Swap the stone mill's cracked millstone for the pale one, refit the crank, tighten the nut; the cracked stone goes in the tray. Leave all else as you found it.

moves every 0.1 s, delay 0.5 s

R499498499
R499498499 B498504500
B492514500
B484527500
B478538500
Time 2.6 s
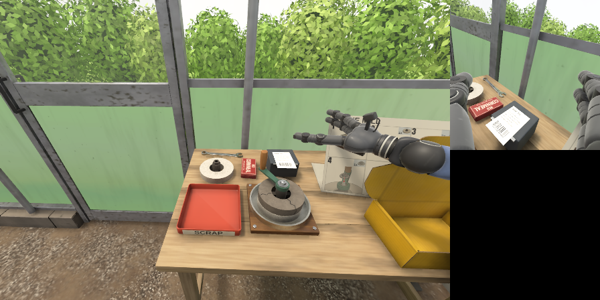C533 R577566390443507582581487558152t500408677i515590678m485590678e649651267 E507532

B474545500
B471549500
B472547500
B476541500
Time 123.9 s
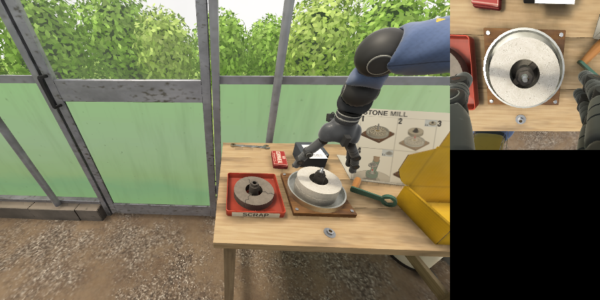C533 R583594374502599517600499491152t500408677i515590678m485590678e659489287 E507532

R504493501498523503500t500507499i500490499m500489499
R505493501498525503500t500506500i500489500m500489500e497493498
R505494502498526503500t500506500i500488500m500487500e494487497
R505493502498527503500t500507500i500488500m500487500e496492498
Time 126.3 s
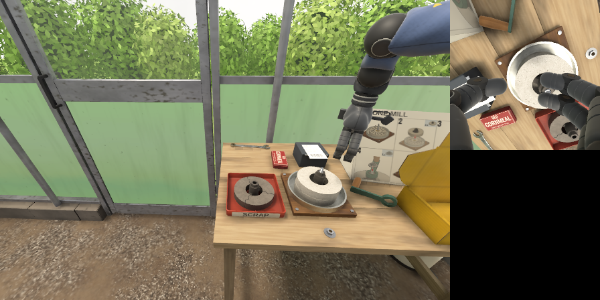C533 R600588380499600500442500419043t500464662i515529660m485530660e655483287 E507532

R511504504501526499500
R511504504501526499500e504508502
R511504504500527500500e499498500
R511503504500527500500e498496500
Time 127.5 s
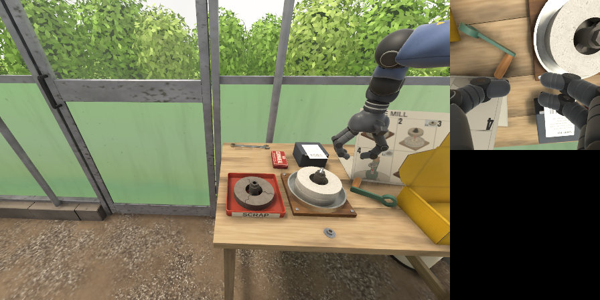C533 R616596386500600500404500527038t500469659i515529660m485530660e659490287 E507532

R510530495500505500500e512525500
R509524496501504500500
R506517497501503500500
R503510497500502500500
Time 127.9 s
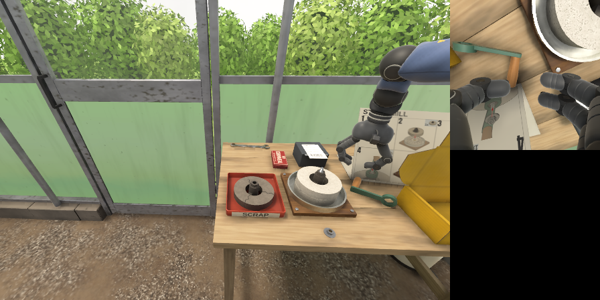C533 R624607387500600500419500558038t500469659i515529660m485530660e663497287 E507532

R501505498500501499500
hold
hold
hold
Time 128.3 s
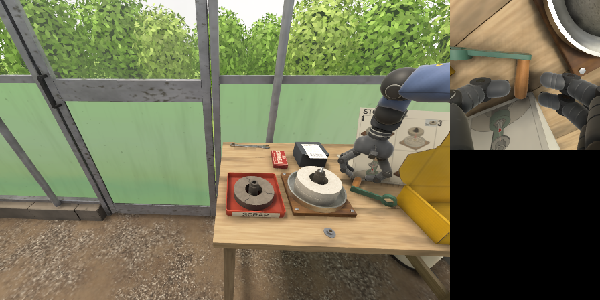C533 R629619385499600500423500564038t500469659i515529660m485530660e668506287 E507532

R499505499
R499512499
R499514500
R499511500
R499506499
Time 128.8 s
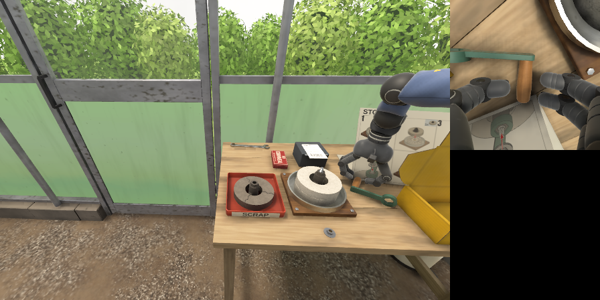C533 R630622385500600500424500565038t500469659i515529660m485530660e669508287 E507532

hold
hold
hold
hold
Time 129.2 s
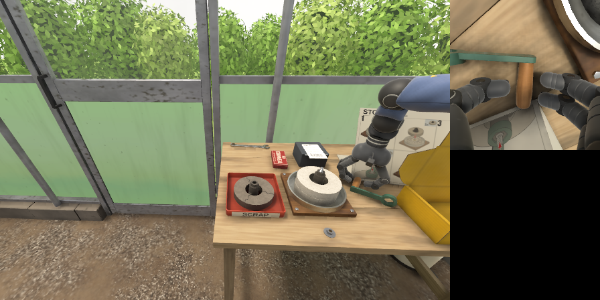C533 R630626385500600500424500565038t500469659i515529660m485530660e669510288 E507532

R499500500
R499502500
R499503499
R499503499
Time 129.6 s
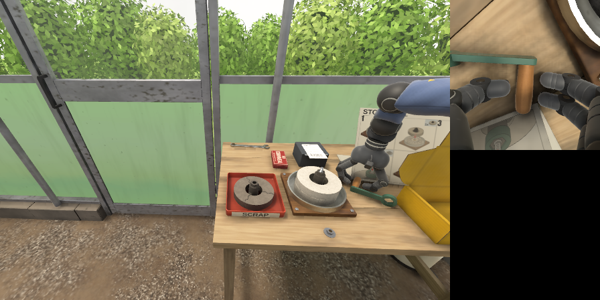C533 R630628385500600500424500565038t500469659i515529660m485530660e669511288 E507532

R499503499
R498503499
R498503499
R499498499
hold
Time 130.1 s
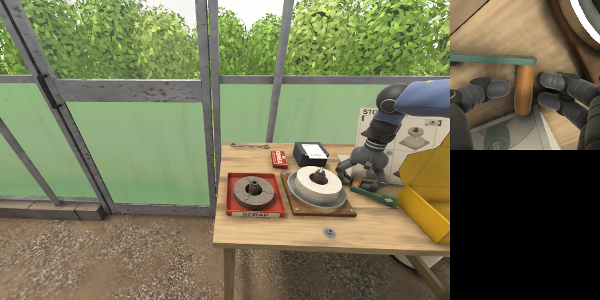C533 R630629385500600500424500565038t500469659i515529660m485530660e669512289 E507532

hold
hold
hold
hold
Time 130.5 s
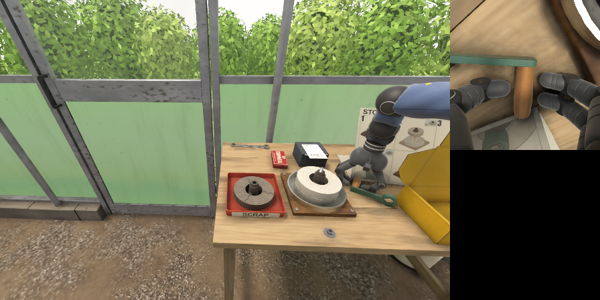C533 R630631385500600500424500565038t500469659i515529659m485529659e670513289 E507532

Rt500505500i500495500m500495500
hold
Ri500495500m500495500
Rt500503500i500495500m500495500
Ri500495500m500495500
Rt500503500i500495500m500495500
Rt500504500i500495500m500495500
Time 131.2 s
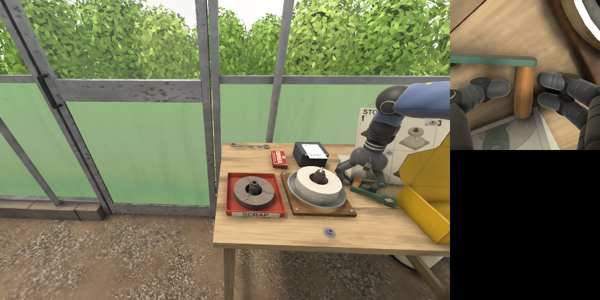C533 R630631385500600500424500565037t500469659i515529660m485529660e670513289 E507532

Rt500504500i500495500m500501500
R499499499t500501499i500499500m500499500
Rt500505496i500496497m500495497
Rt500510494i500492495m500490495
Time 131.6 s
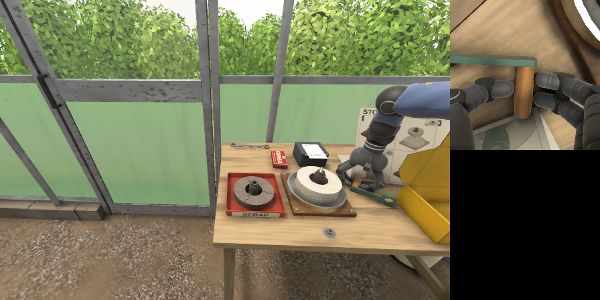C533 R630631385500600500424500565025t500474659i515522660m485522660e669513289 E507532

Rt500512494i500491495m500489495
R499499499
Rt500512495i500490496
hold
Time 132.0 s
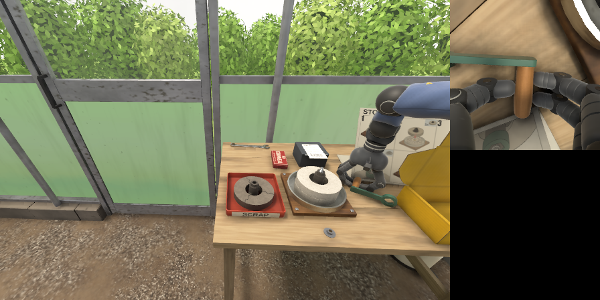C533 R630631385500600500424500565021t500476659i515519660m485521660e669513289 E507532

R499499499m500489496
hold
R499500499
hold
hold
R499499499
hold
hold
R499500499
hold
R499499499
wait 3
R499500499
hold
R499499499
hold
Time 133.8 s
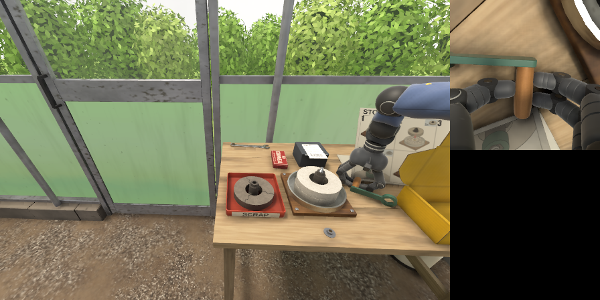C533 R630631385500600500424500565018t500478658i515518659m485519659e670513289 E507532

hold
R499495499
R499490498
R497487497
R496486496
R494485494
R492485493
R492487492
R493489493
R496493496
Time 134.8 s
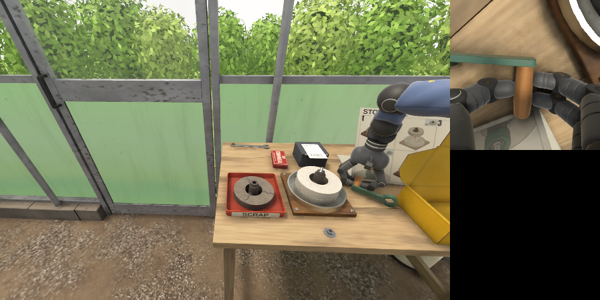C533 R629629385500600500424500565018t500477659i515518659m485519659e670512288 E507532

hold
R499498499
hold
R498496498
